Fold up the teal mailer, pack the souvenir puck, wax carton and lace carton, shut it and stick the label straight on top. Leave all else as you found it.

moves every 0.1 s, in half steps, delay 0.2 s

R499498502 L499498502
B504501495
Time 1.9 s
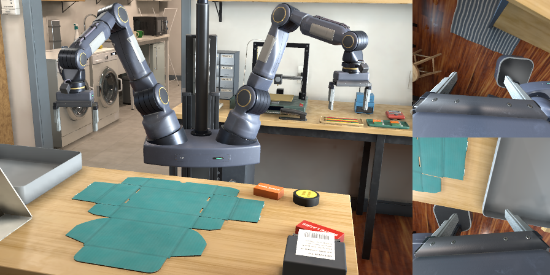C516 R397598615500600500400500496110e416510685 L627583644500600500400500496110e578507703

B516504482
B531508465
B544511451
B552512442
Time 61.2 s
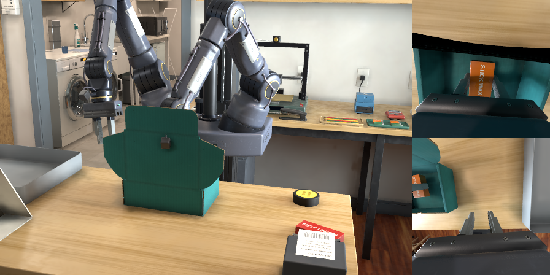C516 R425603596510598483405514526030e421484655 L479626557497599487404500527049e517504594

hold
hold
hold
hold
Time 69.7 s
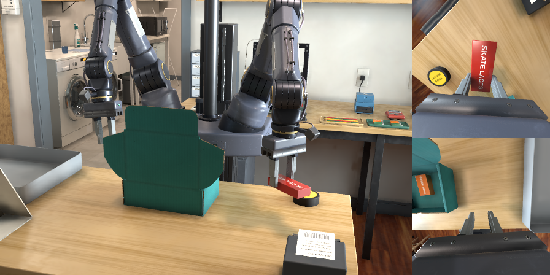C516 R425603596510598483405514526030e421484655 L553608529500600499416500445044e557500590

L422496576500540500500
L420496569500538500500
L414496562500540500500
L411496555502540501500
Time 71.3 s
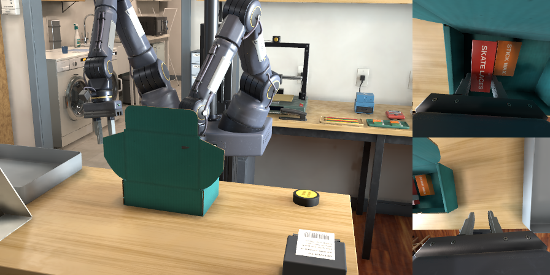C516 R425603596510598483405514526030e421484655 L495628563501600500404501528044e528502591

L501530496
hold
hold
hold
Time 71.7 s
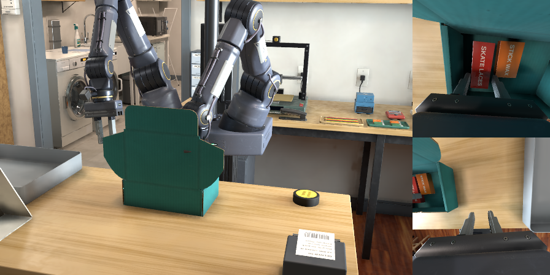C516 R426603596510598483405514526030e421484655 L495629562497600500404497529050e529504588

L502500501
L502470501
L500430500
L507402503500500496504
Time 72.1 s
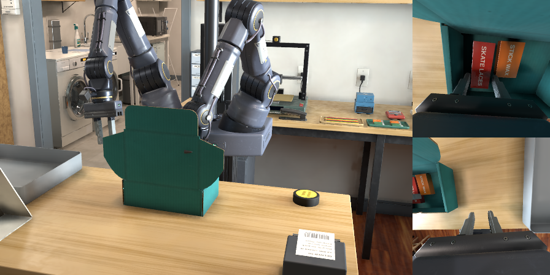C516 R425603596510598483405514526030e421485655 L495628562498600501404498529051e529504589

L530412506499506497500
L555434503500514500511
L581470503500520500500
L600494504500524500518
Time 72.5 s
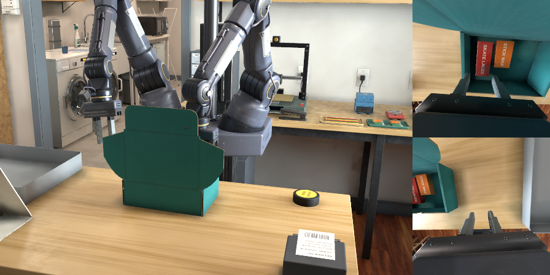C516 R425603596510598483405514526030e421484656 L499611562500600500405500532051e535495597

L608504505500528500500
L611506504500528500507
L608506505500528500500
L609506503501528498507
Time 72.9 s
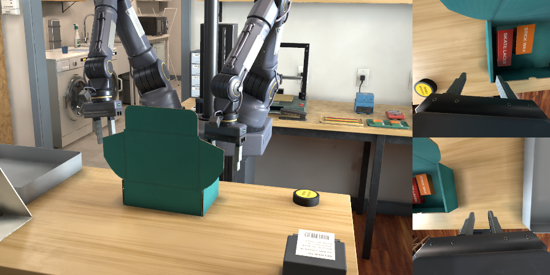C516 R425603596510598483405514526030e421484655 L517609562500600500411500546069e550491600

L609506503499528497500
L606506504498526499506
L610506506500528500500
L608506505500528500507
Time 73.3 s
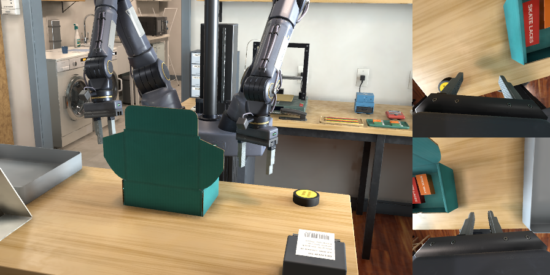C516 R425603596510598483405514526030e421484655 L542611563500600500424500565088e564490604

L609506503501528498500
L602510503501526498504
L587528503500522500500
L572546503498518499500
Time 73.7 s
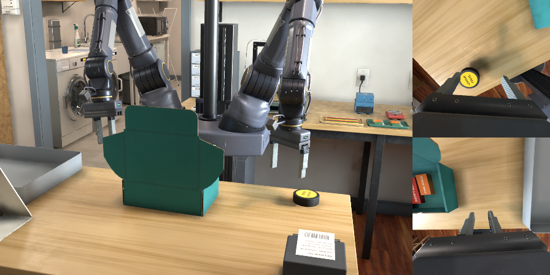C516 R426603596510598483405514526030e421484655 L562612563500600500437500577096e575491608

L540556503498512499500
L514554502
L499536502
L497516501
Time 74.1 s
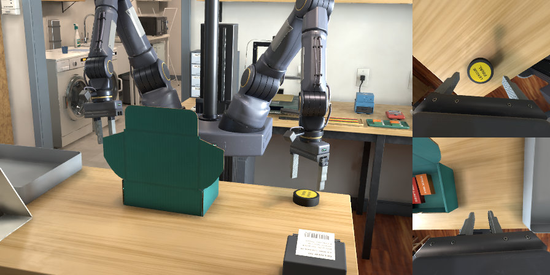C516 R426603596510598483405514526030e421484655 L577622563499600500448500585100e582495605

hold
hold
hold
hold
